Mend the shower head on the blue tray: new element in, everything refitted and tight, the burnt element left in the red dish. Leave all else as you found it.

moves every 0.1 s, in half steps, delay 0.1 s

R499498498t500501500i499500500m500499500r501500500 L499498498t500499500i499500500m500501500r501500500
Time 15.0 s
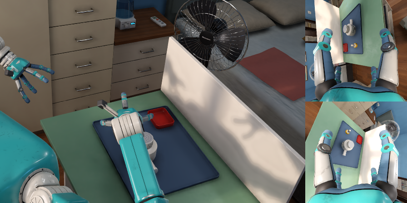C538 R500706484500558582598482512126t500427623i572500623m500572623r428500623e517701375 L420734555579558480455532416126t500573623i573500623m500427623r427500623e322749577

R504498504502500499500t500509500i491500500m500491500r509500500 Lt500491500i491500500m500509500r509500500
R511496513506502495500t500512500i488500500m500488500r512500500 L502500499503502501500t500488500i488500500m500512500r512500500
R522496527513502489500t500511500i489500500m500489500r511500500 L508502498504504503500t500489500i489500500m500511500r511500500
R535496543520502481500t500508499i490500499m500490499r510500499 L513502498506504504500t500492500i489500500m500511500r511500500
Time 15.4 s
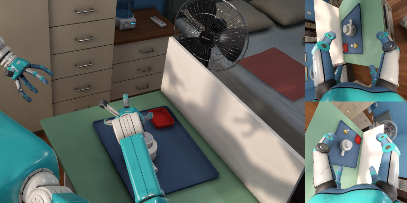C538 R501705486503555583597479511112t500437624i563500624m500563624r437500624e517701375 L420734555579558480454533417113t500563623i563500624m500437624r437500624e322749577

R549490554527502473500t500506500i489500500m500489500r511500500 L517504498509506504500t500494500i489500500m500511500r511500500
R556482559534500465500t500505500i489500500m500489500r511500500 L521508498512508505500t500495500i491500500m500509500r509500500
R552476555539492458500t500506500i488500500m500488500r512500500 L527510496513510507500t500495500i496500500m500504500r504500500
R543472546541486453500t500507500i489500500m500489500r511500500 L531510496516512510500t500495500i500500499m500500499r500500499
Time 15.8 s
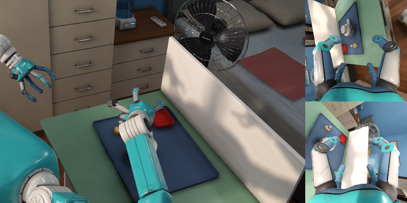C538 R512702498512534593590457504092t500445623i551500623m500551623r449500623e518699378 L424736555575562480449536422094t500555624i552500623m500448623r448500623e327747579

R529476532536486455500t500508500i490500500m500490500r510500500 L528508497515512508500t500494500i485500499m500515499r515500499
R512486516522488469500t500508500i495500500m500495500r505500500 L519506497510508506500t500498500i498500500m500502500r502500500
R501492506513488478500t500508500i496500500m500496500r504500500 L511504499506504504500t500499500i495500500m500505500r505500500
R500492504513490480500t500508500 L510502497506504504500i505500500m500495500r495500500
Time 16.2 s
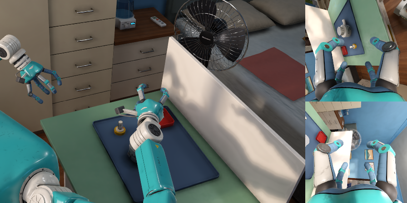C538 R517699505508510599575434501073t500454623i541500623m500541623r459500623e519699380 L429739555570569481442540429082t500550624i545500623m500455623r455500623e335744582

R502492504511490481500t500505499i488500498m500488498r512500498 L510502497506504504500i504500500m500496500r496500500
R500490504511490481500t500502500i499500500m500499500r501500500 L510504497506504504500
R500492504511490481500t500501500i501500500m500501500r499500500 L510502497506504504500
R499494503511490481500t500501500 L511502499506504504500
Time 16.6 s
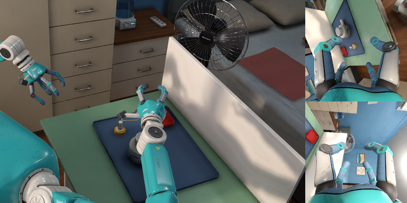C538 R517697506501501600565424501062t500460623i535500623m500535623r465500623e519699380 L432740554568571482439542433086t500550624i549500623m500451623r451500623e338743583

R496500502507490483500 L511502499505504502500
R494504501507490483500 L510502497505504502500
R492506502507488483500 L510502497506504504500
R490506503507488483500 L510502497506504504500
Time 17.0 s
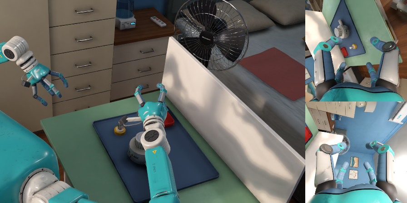C538 R516698506493496600555416501064t500461623i538500623m500538623r462500623e521702381 L434741554566573483436543437087t500550624i550500623m500450623r450500623e342742583

R492506502505488484500 L511502499504504504500
R492504502504488485500 L510502497504504503500
R492502502505488484500 L510502497505504502500
R484516504506482472500 L517506498510508506500
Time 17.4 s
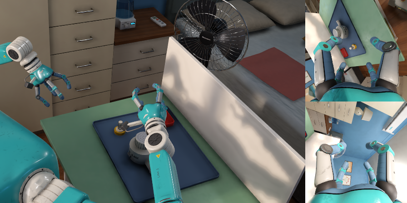C538 R514699507483494598544410502064t500461623i538500623m500538623r462500623e525710382 L437742554564576484433544440087t500550624i550500623m500450623r450500623e345741584

R470538506506470459500 L530512496516512510500
R462554510505460451500 L540516496520514513500
R462564512502460450500 L543516497520516513500
R461568515498462452500 L541516497521516512500
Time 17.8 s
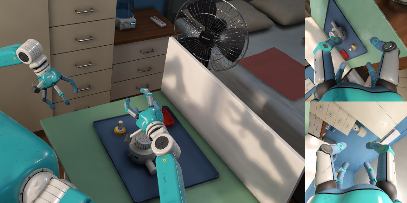C538 R508708509459499591514401505064t500461623i538500623m500538623r462500623e529723388 L443745554556582488424545452087t500550624i550500623m500450623r450500623e354738584

R461572515495462453500 L538516497522514513500
R465574515492464453500 L540516496522514513500
R469574518492466453500 L541516497520514513500
R470574521490466453500 L540514496520514513500
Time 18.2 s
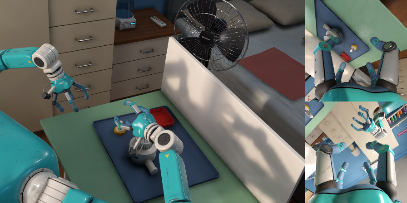C538 R499725512439520577477403507064t500461623i538500623m500538623r462500623e534729399 L452749554547588496416543468087t500550624i550500623m500450623r450500623e366734583

R474574524488468453500 L538514497521514514500
R479574526488468450500e511506577 L539514498520514513500
R485572528488470448500 L538514499519514511500
R491566531487472446500 L532510497518510509500
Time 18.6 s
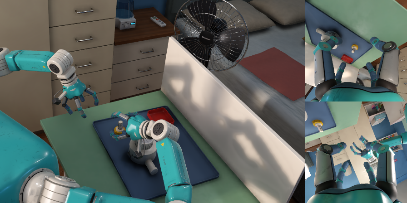C538 R494745518435553555438421503064t500461623i538500623m500538623r462500623e537731418 L462754554537593506408537485087t500550624i550500623m500450623r450500623e380729579

R497560535487472442500 L528506497515508508500
R500550536488474444500 L523506497513508507500
R504536536489478447500 L519504497510506506500
R507522528493484459500 L513502498506504504500
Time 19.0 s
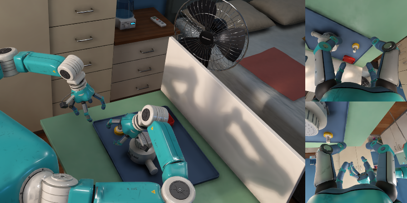C538 R495757526454580538412453494064t500461623i538500623m500538623r462500623e537727436 L467756554532594513406533493087t500550624i550500623m500450623r450500623e387726576

R506512517496490473500 L508500498
R502504508499496485500 L504498498503500501500
hold
R498498496500500500500
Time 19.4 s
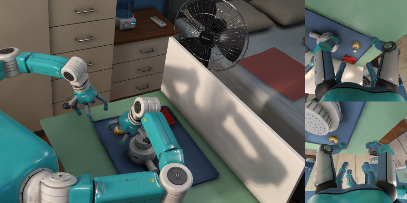C538 R496759528464587534407465490064t500461623i538500623m500538623r462500623e536725441 L469756554531594515405532495087t500550624i550500623m500450623r450500623e389725575

hold
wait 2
R497496499
R496494497 L496494497
hold
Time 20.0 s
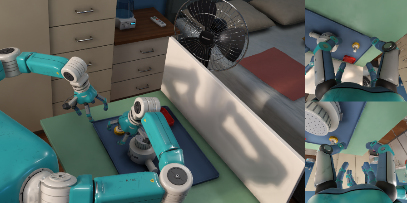C538 R496760528463587534407464490064t500461623i538500623m500538623r462500623e536725441 L469756554531594515405532495087t500550624i550500623m500450623r450500623e389725575

hold
hold
B500500499
B503500490
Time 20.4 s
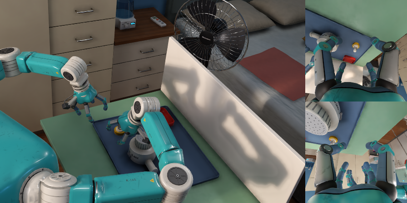C538 R496759528463587534407464490064t500461623i538500623m500538623r462500623e536725441 L468756554531594515405532495087t500550624i550500623m500450623r450500623e389725575

B507500475
L501498497 B511499458
R501498497 L503498496500502500500 B515498445
B518496438
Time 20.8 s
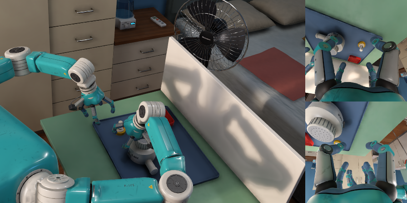C538 R503759522467587537406465499064t500461623i538500623m500538623r462500623e535725435 L478755550532594512405532504087t500550624i550500623m500450623r450500623e398725578

R502500499 B519494439
B519491445
B518488458
R501498502 B515486470
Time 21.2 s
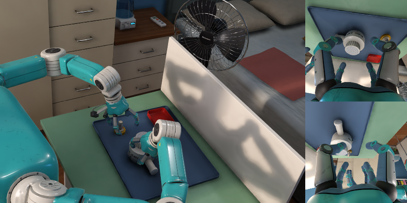C538 R519759504476587544409465520064t500461623i538500623m500538623r462500623e531725411 L501755537534594504409532525087t500550624i550500623m500450623r450500623e429725582

B510484484
R496496502 L496496500 B505483500
hold
R495496498
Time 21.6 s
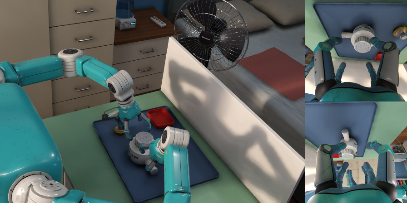C538 R525759500479587545410464526064t500461623i538500623m500538623r462500623e529725404 L510756534534594502411532532087t500550624i550500623m500450623r450500623e444725583

hold
hold
hold
L500498500
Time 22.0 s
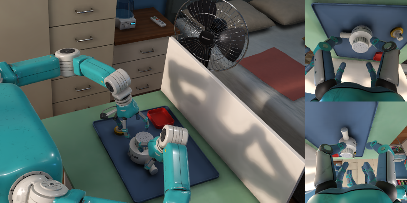C538 R524759501478587545410464525064t500461623i538500623m500538623r462500623e530725406 L508755535534594502410532530087t500550624i550500623m500450623r450500623e442725584

hold
hold
hold
hold
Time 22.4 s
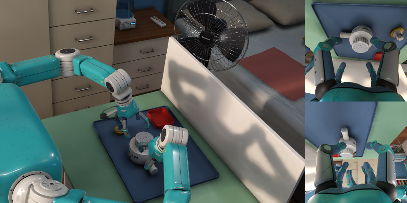C538 R524759501478587545410464525064t500461623i538500623m500538623r462500623e530725405 L508756535534594502410532530087t500550624i550500623m500450623r450500623e442725584

R500506504t500502500i497500500m500497500r503500500 L503502501499498503500 B500500501
R503518514t500506499i491500498m500491498r509500498 L509508504497494508500
R509538531t500501500i499500500m500499500r501500500 L519518511496490515500
R511554544i502500500m500502500r498500500 L527526518495486521500
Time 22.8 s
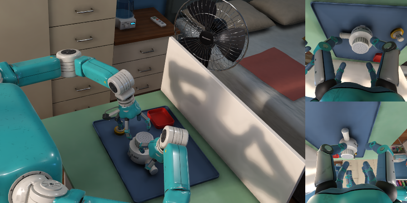C538 R525763503478587545410464525056t500464622i534500622m500534622r466500622e530726407 L510757535530595501408529527087t500550624i550500623m500450623r450500623e443725583

R512566550500498500500 L532532520495484525500
R513570554 L535534521495482527500
R513570554 L534534519497482526500
R512560546 L529530517498484523500
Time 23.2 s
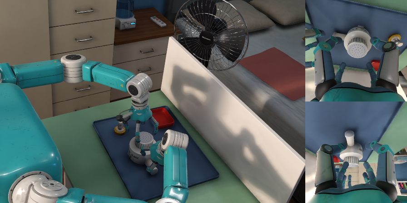C538 R528777514477587545410464524061t500463623i537500623m500537623r463500623e530734417 L517765540511599500402511515087t500550624i550500623m500450623r450500623e448726575

R507544532 L521522512500488518500
R505524520 L513512507501492511500
R500510509
L500498500
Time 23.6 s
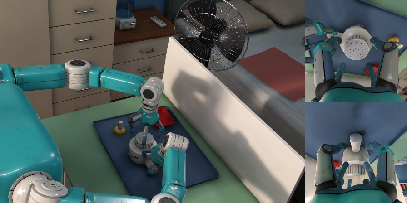C538 R530786521478587545410464524062t500463623i537500623m500537623r463500623e529739425 L521769542500600500400500507087t500550624i550500623m500450623r450500623e453725565

R499496498
hold
hold
hold
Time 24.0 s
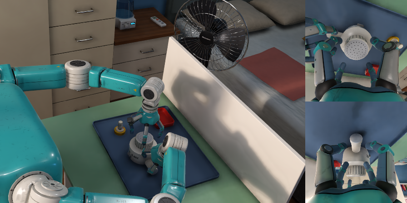C538 R530786521478587545410464524062t500463623i537500623m500537623r463500623e529739426 L521769542500600500400500507087t500550624i550500623m500450623r450500623e453725564

R499496498
hold
hold
hold
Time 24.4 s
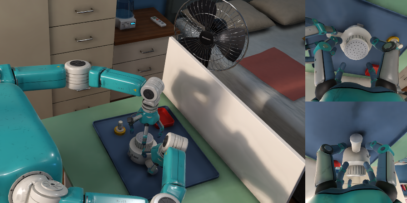C538 R530786521478587545410464524062t500463623i537500623m500537623r463500623e529739426 L521769542500600500400500507087t500550624i550500623m500450623r450500623e453725564

R498502501t500502500i497500500m500497500r503500500 L499502498t500497500i497500500m500503500r503500500
R497508504t500506499i491500499m500491499r509500499 L500506500t500492499i490500499m500510499r510500499
R495520507t500502500i497500500m500497500r503500500 L500514500t500497500i496500500m500504500r504500500
R492528511t500499500i502500500m500502500r498500500 L498520501t500501500i501500500m500499500r499500500
